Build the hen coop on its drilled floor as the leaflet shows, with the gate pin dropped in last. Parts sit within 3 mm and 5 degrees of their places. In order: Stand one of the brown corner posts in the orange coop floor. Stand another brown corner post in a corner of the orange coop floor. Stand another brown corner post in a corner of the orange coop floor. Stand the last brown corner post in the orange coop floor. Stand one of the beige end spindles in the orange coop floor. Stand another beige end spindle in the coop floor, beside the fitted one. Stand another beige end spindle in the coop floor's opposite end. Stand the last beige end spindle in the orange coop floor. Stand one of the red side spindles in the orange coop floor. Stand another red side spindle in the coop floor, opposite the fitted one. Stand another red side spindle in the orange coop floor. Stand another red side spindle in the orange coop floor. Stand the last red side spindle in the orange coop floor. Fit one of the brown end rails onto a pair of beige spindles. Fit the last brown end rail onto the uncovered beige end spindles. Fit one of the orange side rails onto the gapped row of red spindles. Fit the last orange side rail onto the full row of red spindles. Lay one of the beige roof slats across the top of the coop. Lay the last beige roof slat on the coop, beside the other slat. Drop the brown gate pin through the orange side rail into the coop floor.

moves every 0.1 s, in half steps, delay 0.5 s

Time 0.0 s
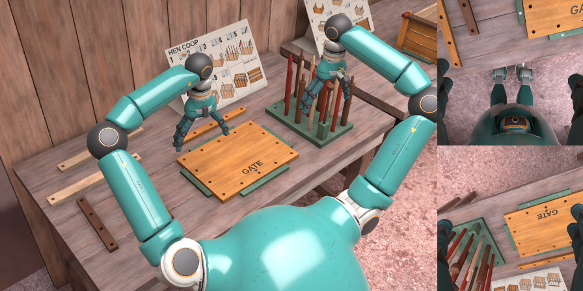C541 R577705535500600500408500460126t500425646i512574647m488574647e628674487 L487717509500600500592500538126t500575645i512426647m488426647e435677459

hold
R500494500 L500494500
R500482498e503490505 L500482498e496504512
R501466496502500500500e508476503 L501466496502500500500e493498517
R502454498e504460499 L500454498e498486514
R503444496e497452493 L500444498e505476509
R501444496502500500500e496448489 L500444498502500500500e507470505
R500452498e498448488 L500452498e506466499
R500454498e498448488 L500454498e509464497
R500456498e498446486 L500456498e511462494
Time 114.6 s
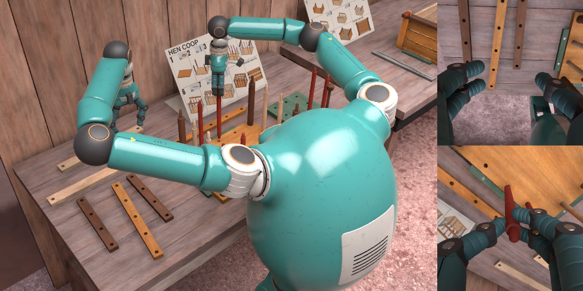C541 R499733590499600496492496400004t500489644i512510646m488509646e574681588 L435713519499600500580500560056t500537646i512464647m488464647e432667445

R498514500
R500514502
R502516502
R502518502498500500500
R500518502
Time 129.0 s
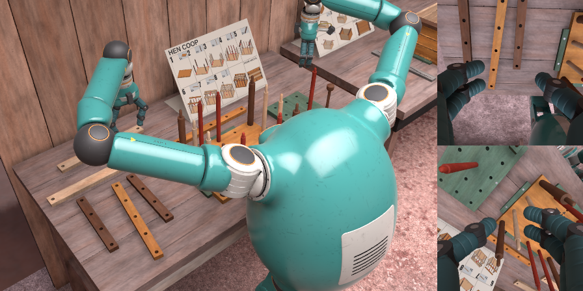C541 R572711604499600499492499400030t500476645i512523647m488523646e642671585 L435713519499600500580500560056t500537646i512464647m488464647e432667445

R521574530
R508566511
R502552502
R500538500502500500500
R500520500
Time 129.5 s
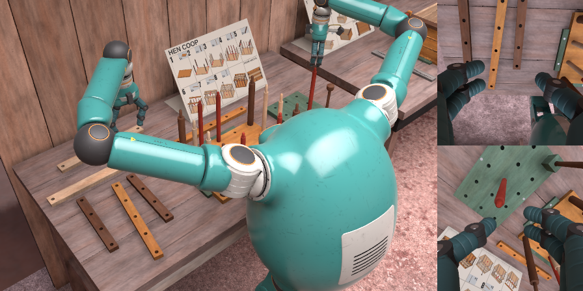C541 R585724624499600499492499400030t500476645i512523647m488523646e647676583 L435713519500600500580500560056t500537646i512464647m488464647e432667445

hold
hold
hold
R498500500
Rt500504500i500495500m500496500
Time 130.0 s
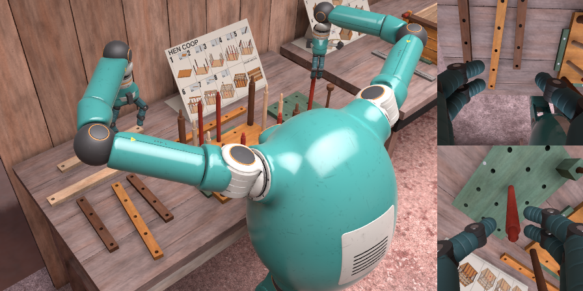C541 R587739627499600500492500400030t500476645i512523647m488523646e649681584 L435713519499600500580500560056t500537646i512464647m488464647e432667445

hold
Rt500504500i500495500m500496500
Rt500504500i500495500m500495500
Rt500504500i500495500
Rt500504500i500495500m500496500
Rt500504500i500494500m500495500
Rt500504500
Rt500504500m500495500
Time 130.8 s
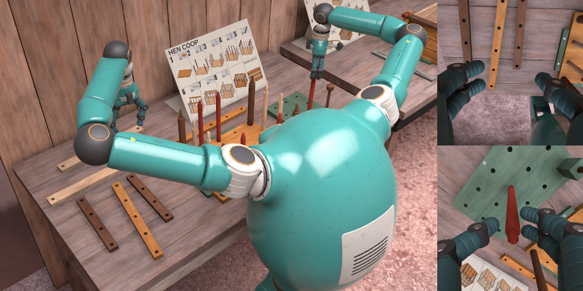C541 R587739627499600500492500400022t500480645i512518647m488519646e649681584 L435713519499600500580500560056t500537646i512464647m488464647e432667445

Rt500502499i500498499m500499499
R500498500t500507497i500494497m500495498
R500484500t500511495i500490496m500491496
R498464500t500513494i500490496m500490496
R490446500t500510495i500493497m500491496e489482502
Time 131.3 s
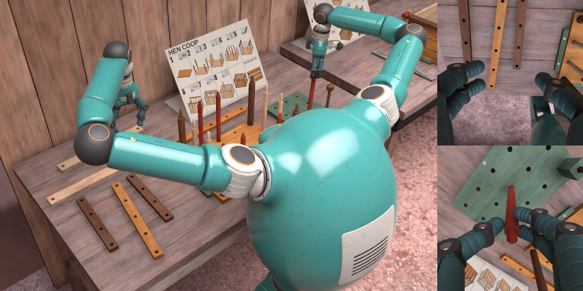C541 R587739627499600500492500400010t500485645i512511647m488513647e649681584 L435713519499600500580500560056t500537646i512464647m488464647e432667445

R477434502t500507497i500496498m500493497e474478510
R448438508498500500500i500497499
R419446511m500492497
R400462514t500507497m500491497
R392470515498500500500
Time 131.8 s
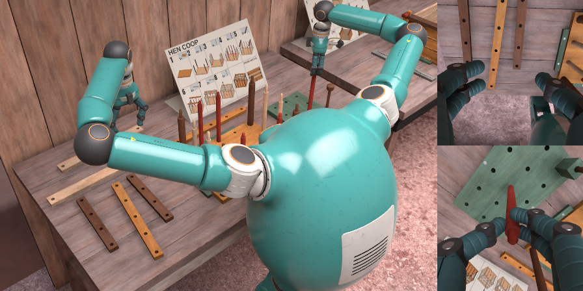C541 R587735627499600500492500400004t500488644i512507645m488512646e649680584 L435713519499600500580500560056t500537646i512464647m488464647e432667445

R391478510
R391480508
R392484506500500500500e391488508
R390490502498500502500e389488500
R390496494
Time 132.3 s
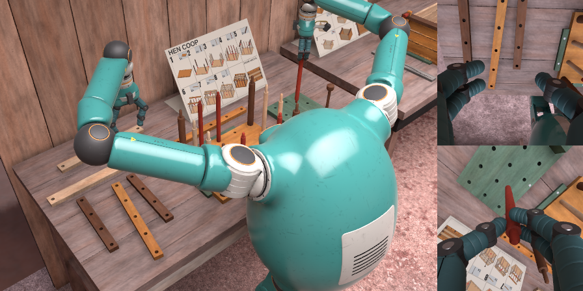C541 R571720629499600499492499400004t500489644i512507645m488512646e633677590 L435713519499600500580500560056t500537646i512464647m488464647e432667445

R393500482t500508497i500496498m500490496
R405512464500500500500t500509496i500495498m500489496
R416520442t500507497i500496499m500491496
R440530423i500497499
R462538411e509512506
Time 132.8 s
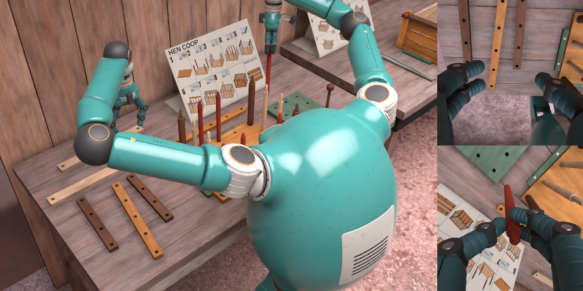C541 R542716631499600497492497400004t500489644i512507646m488512646e603675594 L435713519499600500580501560056t500537646i512464647m488464647e432667445

R478548413t500508497e517516509
R484554426498500502500t500509496i500495498m500490496e513522508
R489552454t500511495m500488495
R495538481i500494497
R501522496t500509496i500496498m500489496
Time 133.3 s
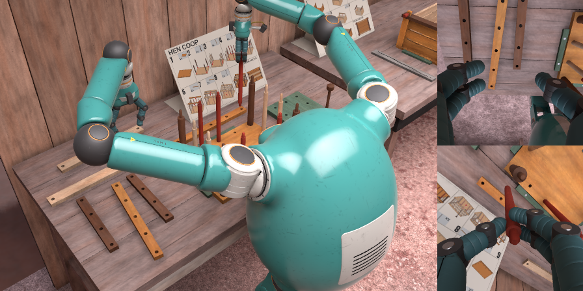C541 R517721616499600497492497400004t500488644i512507646m488512646e586678592 L435713519500600500580500560056t500537646i512464647m488464647e432667445

Rt500507497i500497499m500491496
R500500500
hold
hold
R498506500
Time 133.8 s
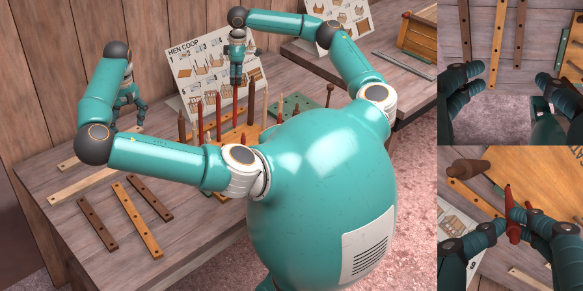C541 R514732603499600496492496400003t500489644i512507645m488512646e588682593 L435713519500600500580500560056t500537646i512464647m488464647e432667445

R496514497
R496516497
R498514500
R500514500
R502518500
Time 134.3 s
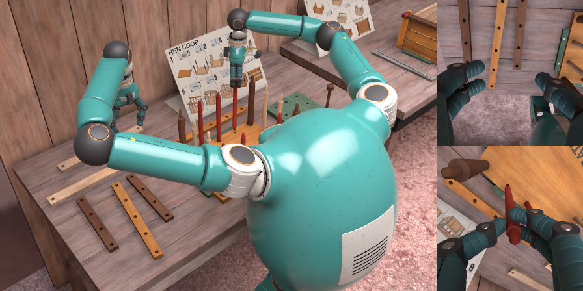C541 R514733603499600496492496400004t500489644i512507646m488512646e588683593 L435713519499600500580500560056t500537646i512464647m488464647e432667445

R504524501t500509497m500489496
R504524503500500502500t500510496i500497499m500487495
R504518503t500512495m500486494
Rt500511495
Ri500499500
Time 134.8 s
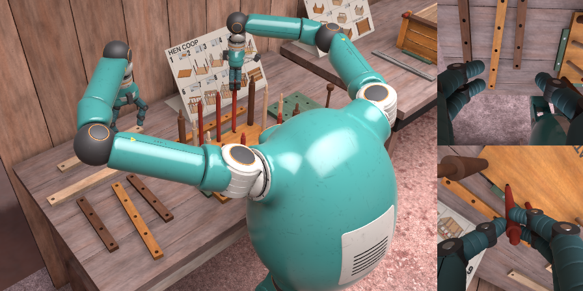C541 R513736602498600496492496400003t500489644i512506645m488512646e588685593 L435713519499600500580500560056t500537646i512464647m488464647e432667445

Rt500510496m500488495
R500504502
R500498502t500509496i500499500
R500492500i500499500m500487495
R500486500i500499500
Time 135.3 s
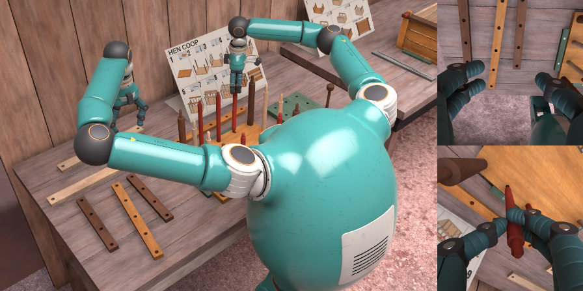C541 R514740603497600496492495400001t500490644i512504645m488512646e589687594 L435713519500600500580500560056t500537646i512464647m488464647e432667445

R500484500t500505498i500503501m500490496
R502490500t500504498
hold
R500500500m500489496
hold
hold
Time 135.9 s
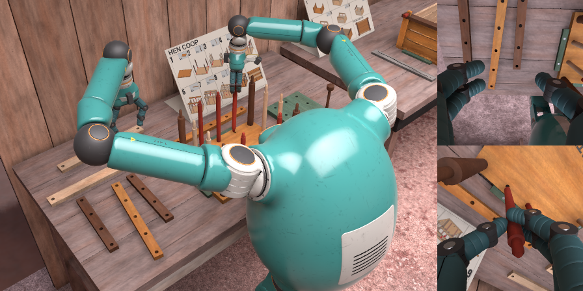C541 R514738603497600496492495400002t500490644i512504645m488513646e589686594 L435713519500600500580500560056t500537646i512464647m488464647e432667445

hold
R504506499
R507514497t500506498
R506516499
R502514500
R498514502
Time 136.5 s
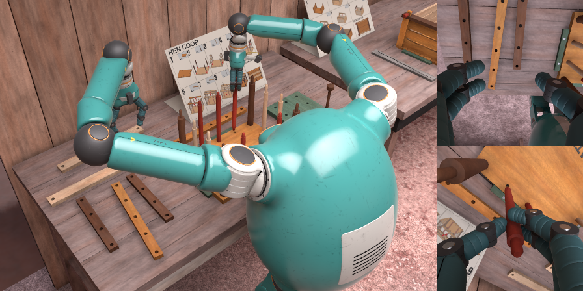C541 R514737603497600496492495400003t500489644i512505645m488512646e589685594 L435713519499600500580500560056t500537646i512464647m488464647e432667445

R496518501498500498500
R495520503
R495518503498500498500
R498510502498500498500
R500504500
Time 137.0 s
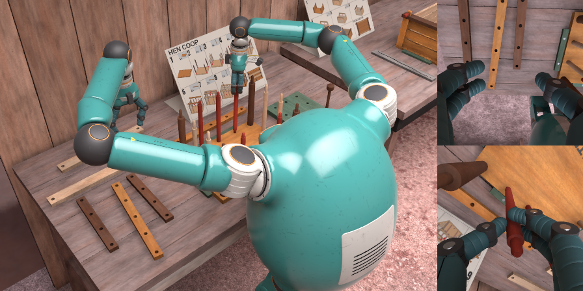C541 R515740602497600496492495400003t500489644i512506645m488512646e590687594 L435713519499600500580500560056t500537646i512464647m488464647e432667445

hold
R500504500t500507497i500501501m500487495
Rt500506497i500500501m500490496 L500502500
R500502500t500502499i500500501m500497499 L502518502
Rt500499500i500501500m500501500 L503538505
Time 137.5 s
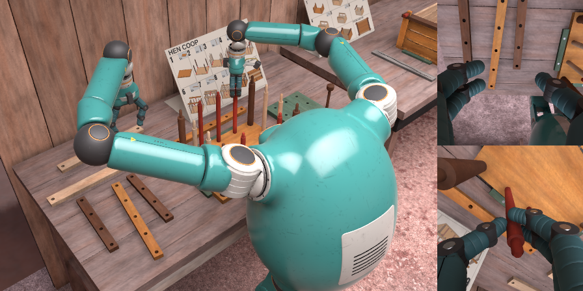C541 R514743603499600494492494400003t500489644i512506645m488512646e588689594 L435713519499600500580500560056t500537646i512464647m488464647e432667445

R500500500t500498500i500503499m500502500 L505566505
R500498500t500497500i500504500m500503500 L507588507
R502484500t500496500i500506500m500504500e502484500 L507602507e493522507
R506464499t500487501i500517501m500513500 L509606508e492524511
R526448490t500485501i500520501m500514500 L511608508e491528517
R548438482i500516501m500510500 L511610508
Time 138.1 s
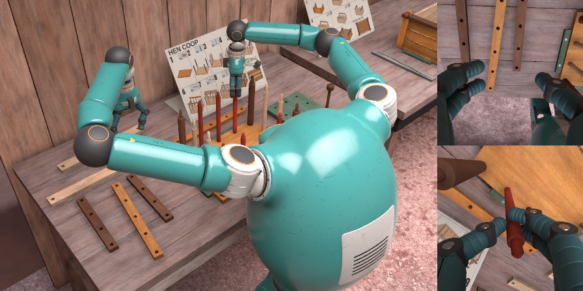C541 R514744603499600494492494400005t500488644i512506646m488514646e588689594 L435719520499600500580500560056t500537646i512464647m488464647e432668445

R566436481502500500500m500504500 L511610508502500502500
R578436484 L511608508
R588446492t500499500 L509604506
R593454501500500498500 L507594505500500500500
R598462510502500498500e589476488 L504572503
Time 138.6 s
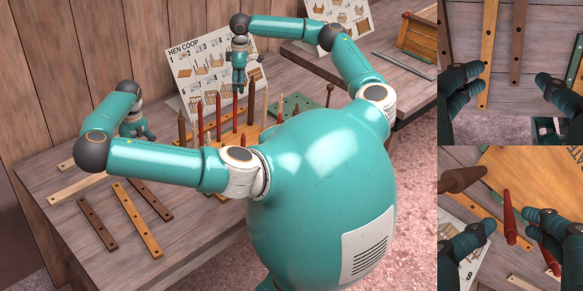C541 R518735601499600494492494400034t500474645i512523646m488527646e590685594 L438747521500600500580500560056t500537646i512464647m488464647e430675448

R599468514e590478482 L500548500
R601472513 L500522500
R602480511500500498500
R604486509502500498500
R604490507
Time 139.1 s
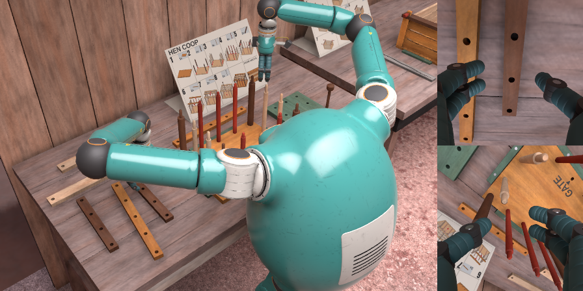C541 R540720600499600497492497400041t500470645i512528647m488529646e611677595 L440774523499600500580501560056t500537646i512464647m488464647e427686455

R605494505502500498500
R605498503
R605498503
R605496503500500500500
R599498504
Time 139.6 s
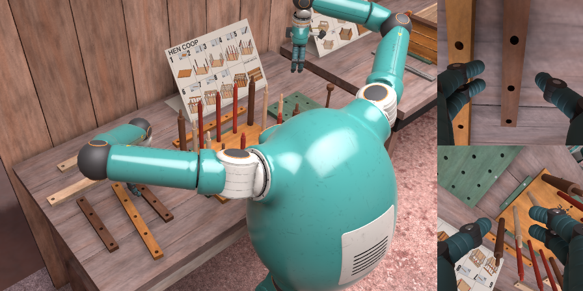C541 R568714603499600499492499400041t500470645i512528647m488529646e636674588 L440778523499600500580501560056t500537646i512464647m488464647e427689456

R588498505
R566498503
R542498501
R520500501
R506500501
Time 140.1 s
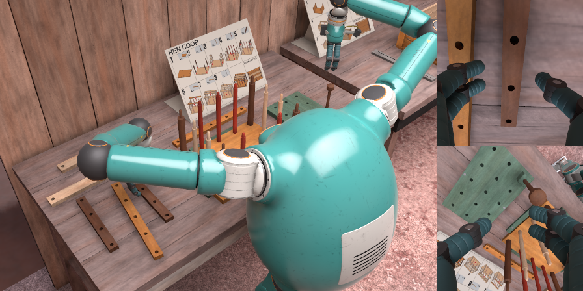C541 R596713604499600500492500400041t500470645i512528647m488529646e660672573 L440778523499600500580501560056t500537646i512464647m488464647e427689456

hold
R500500500
L500502500t500496500i500504500m500504500
L502514500t500495500i500505500m500505500
L504530503t500495500i500505500m500505500
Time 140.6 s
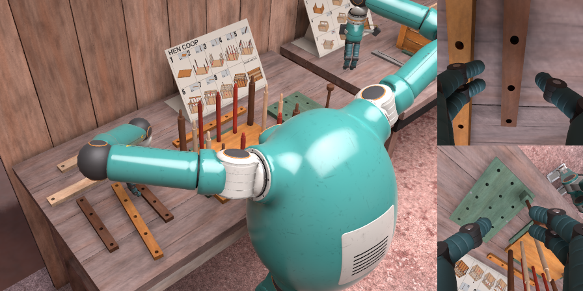C541 R609713604499600500492499400041t500470645i512528647m488529646e669669562 L440778523499600500580501561056t500537646i512464647m488464647e427689456

L504538503t500495500i500505500m500505500
L504538503t500495500i500506500m500505500
L502532500t500495500i500506500m500506500
L500526500t500495500i500506500m500506500e501506508
Lt500494500i500506500m500506500
L502504500t500495500i500506500m500506500
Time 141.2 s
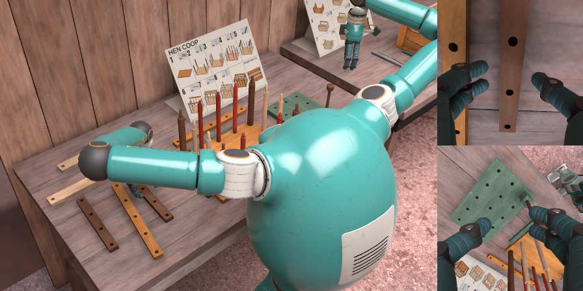C541 R609713604500600500492500400041t500470645i512528647m488529646e669669562 L441783524499600500580501560047t500532646i512469647m488469647e427691457

Lt500494500i500506500m500506500
Lt500497500i500502500m500506500
L500500500t500491497i500507498m500506498
Lt500483493i500513495m500513495
Lt500476489i500519492m500518492
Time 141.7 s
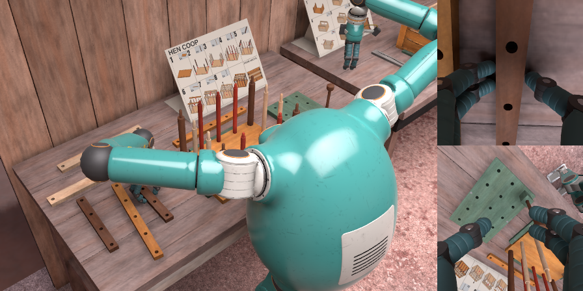C541 R609713604500600500492500400041t500470645i512528647m488529646e669669562 L441789524499600500580501561030t500524646i512477647m488477647e427694460

L500496500i500518493
L500484500t500476490i500519493m500519493
L500470500
L500466502t500477490
L500468500
L500480500
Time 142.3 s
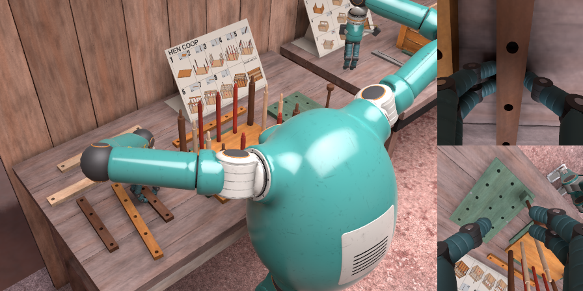C541 R609713604500600500492499400041t500470645i512528647m488529646e669669562 L441789524499600500580501561024t500521645i512480646m488480647e427694460

hold
hold
L500482500
L502460500
L506432503
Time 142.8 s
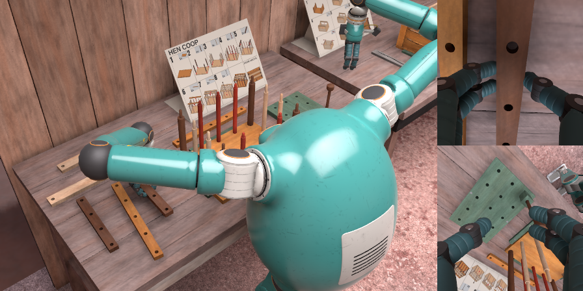C541 R609713604500600500492500400041t500470645i512528647m488529646e669669562 L441782524499600500580501561024t500521645i512480646m488480646e427691458

L513412506
L524400514
L534398518
L543400523e509456518
L550406529
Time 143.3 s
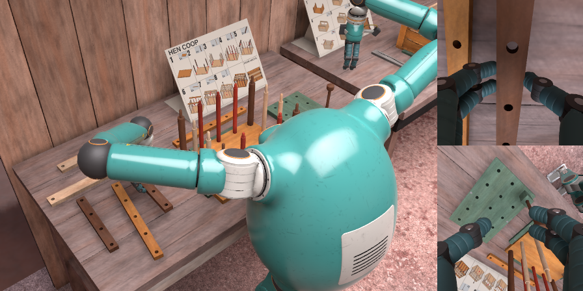C541 R609713604500600500492500400041t500470645i512528647m488529646e669669562 L441776524499600500580501561024t500521645i512480646m488480646e427688457

L560412532500498500500
L567418535
L572424540
L574430543
L580436546e529464568
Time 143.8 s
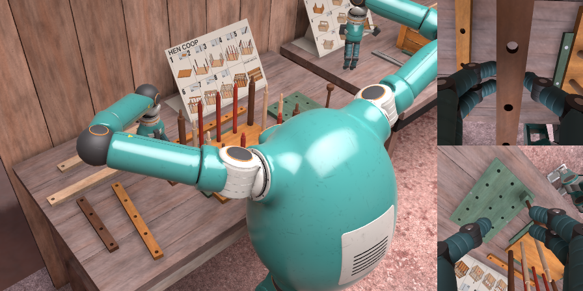C541 R609713604500600499492499400041t500470645i512528647m488529646e669669562 L450749528499600500580501560024t500521645i512480646m488480646e429678457

L581442548
L585448553
L586456557
L587466561
L589476563500498498500
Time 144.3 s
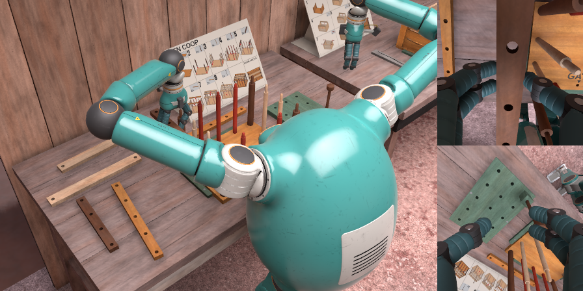C541 R609713604500600500492500400041t500470645i512528647m488529646e669669562 L468728538498600500579501561024t500521645i512480646m488480646e433670470

L589486563e566484578
L589492565
L589496565
L590500566502500500500
L590504566
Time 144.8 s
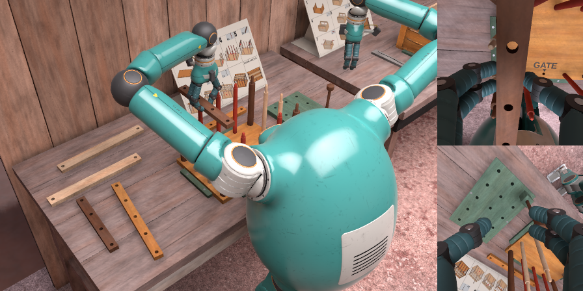C541 R609713604500600500492500400041t500470645i512528647m488529646e669669562 L491717553498600499579502561024t500521645i512480646m488480646e445662491

L589506565
L589510563
L587518561
L580530556500498500500
L567540548
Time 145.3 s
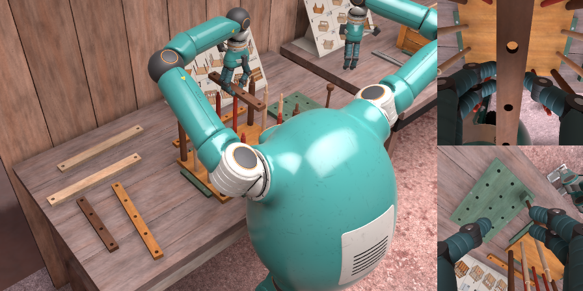C541 R609713604500600500492500400041t500470645i512528647m488529646e669669562 L516715571498600499579502562024t500521645i512480646m488480646e466660512

L543542532
L520536515
L503522505
hold
hold
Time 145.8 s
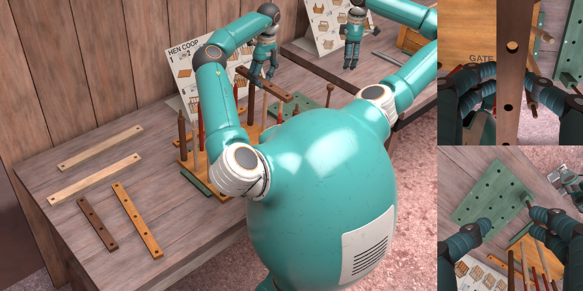C541 R609713604500600500492500400041t500470645i512528647m488529646e669669562 L539720587498600499578503563024t500521645i512480646m488480646e493666526

hold
L511502510
L521504518
L523506518502500502500
L520508515
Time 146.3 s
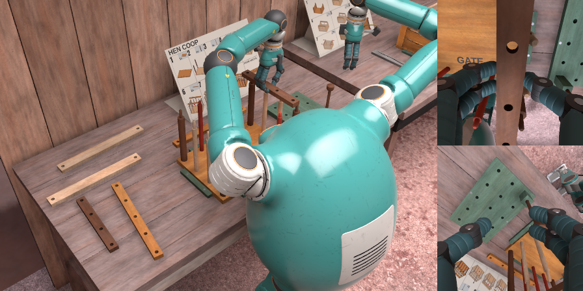C541 R609713604500600500492500400041t500470645i512528647m488529646e669669562 L543727590498600500578502563024t500521645i512480646m488480646e500671529

L511512510
L504514503
L498516500
L500516500
L500510502
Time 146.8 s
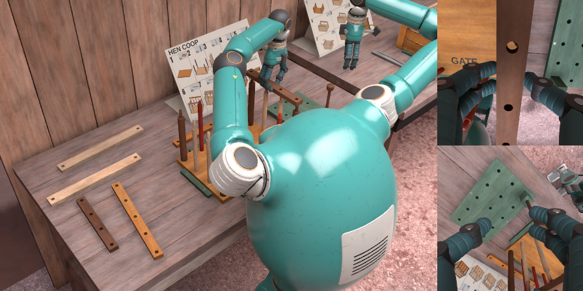C541 R609713604500600500492500400041t500470645i512528647m488529646e669669562 L547728593497600500578502563024t500521645i512480646m488480646e506673530

hold
L500500500
hold
L500502500
L500510500
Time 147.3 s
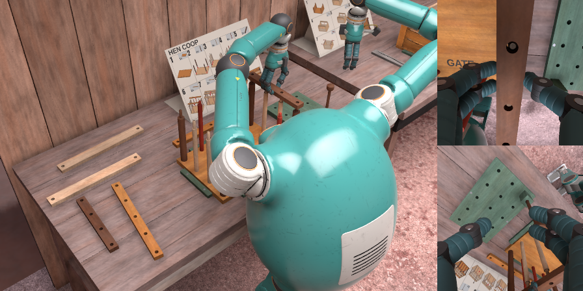C541 R609713604500600500492500400041t500470645i512528647m488529646e669669562 L547732594497600500578502563024t500521645i512480646m488480646e509675531

L500522500
L500526500
L500524500
L500514500
hold
hold
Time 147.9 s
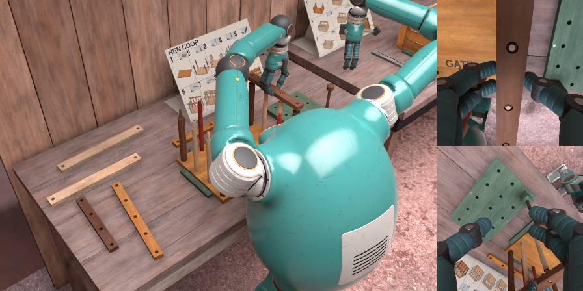C541 R609713604500600500492500400041t500470645i512528647m488529646e669669562 L547733594497600501578502563024t500521645i512480646m488480646e508676531

hold
L500502500t500488496i500510497m500510497
L500500500t500501500i500501500m500501500
Lt500501500i500499500m500499500
L500496500t500502500i500497500m500497500
L500482500t500503500i500496500m500496500
L498462498t500507500i500492500m500492500
L491434492t500512500i500487500m500487500
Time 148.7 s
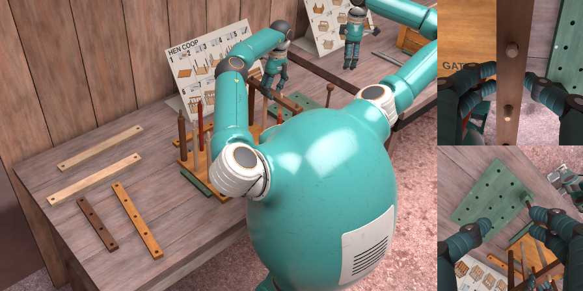C541 R609713604500600500492500400041t500470645i512528647m488529646e669669562 L547737594497600501578502563024t500521645i512480646m488480646e508678531

L482414485498502500500
L462414471
L442430456
L424454443500500498500m500499500
L415476437e386464457
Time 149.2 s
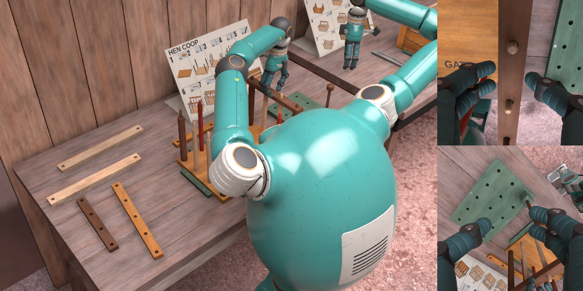C541 R609713604500600500492500400041t500470645i512528647m488529646e669669562 L547733594497600501578502563034t500526646i512475647m488475647e508676531

L411496435500502500500
L412508433
L414518433
L414522433
L414524433
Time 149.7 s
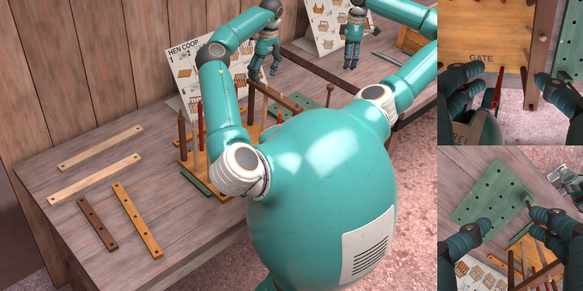C541 R609713604500600500492499400041t500470645i512528647m488529646e669669562 L535714585497600501579502562055t500536645i512464647m488464647e491663525

L414526433498502500500
L416528433
L416530431e432512420
L418532432e441512417
L420534432e445516414
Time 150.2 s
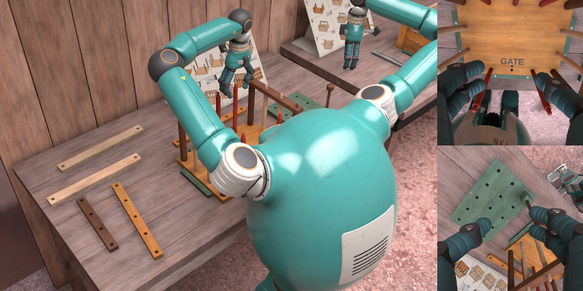C541 R609713604500600499492499400041t500470645i512528647m488529646e669669562 L512716567498600501579501561055t500536645i512464647m488464647e463660510

L420540432500502500500
L420542432
L420540434
L417542438498502502500
L414542441
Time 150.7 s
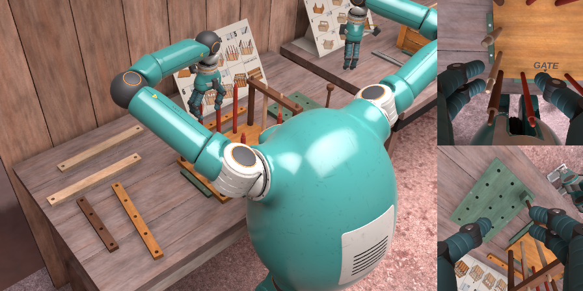C541 R609713604500600500492500400041t500470645i512528647m488529646e669669562 L489724548498600501580501560055t500536645i512464647m488464647e443664489

L414542443e488514415
L412540445e493512418
L412540445e498512425
L410542446498502500500e501510431
L409540450
